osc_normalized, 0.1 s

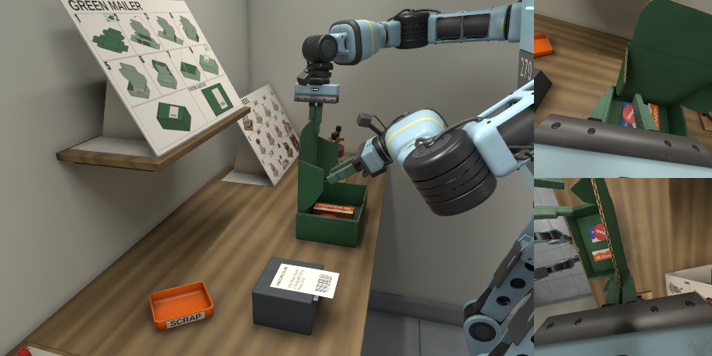R 548 -91 989, 1 14 -99, 100 0 1, 2. L 464 66 926, 81 -2 -58, -1 -100 2, 36. Base. Camera 325 967 1286, 30 -88 -38, -95 -32 -2

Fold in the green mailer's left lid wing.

[0.000, 0.000, 0.000, 0.000, 0.000, 0.000, 1.00, -0.003, 0.012, -0.005, 0.009, 0.014, 0.001, 0.34, 0.000, 0.000, 0.000]
